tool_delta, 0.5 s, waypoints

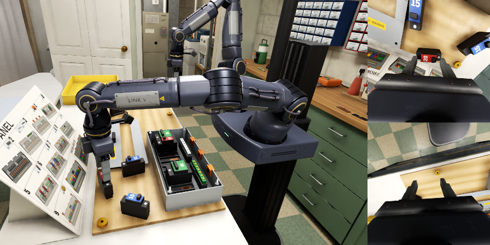R -24 349 1143, 0 100 0, 14 0 -99, 60. L -210 438 533, 0 100 0, 54 0 -84, 59. Base. Camera 532, 3 45 89, 100 -6 0

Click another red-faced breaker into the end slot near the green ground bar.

R500500500 L500500520500500499500 B500500500
